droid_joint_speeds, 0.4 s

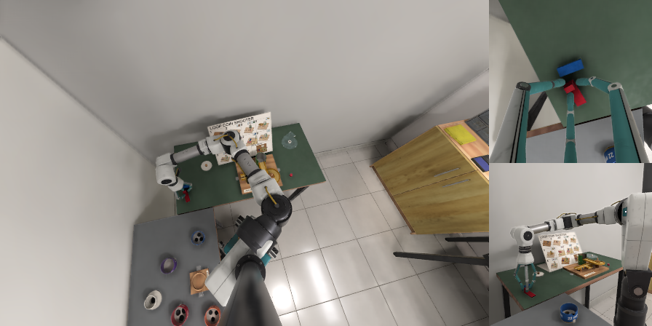R joints 83 25 -94 86 -98 82 57, 532 -11 24, 0 0 -100, -100 -9 0, 27, tips 0 -20 200, 17 10 200, -17 10 199. Torso joints 345. Base. Head -48 64. Camera 56 -51 1049, 29 -32 -90, -74 -67 0

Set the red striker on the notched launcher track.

[0.00, 0.00, 0.00, 0.00, 0.00, 0.00, 0.00, 0.93, 0.000, 0.016, -0.004, -0.019, -0.010, -0.006, 0.015, -0.010, -0.005, 0.000, 0.000, 0.000, 0.000, 0.00, 0.00]
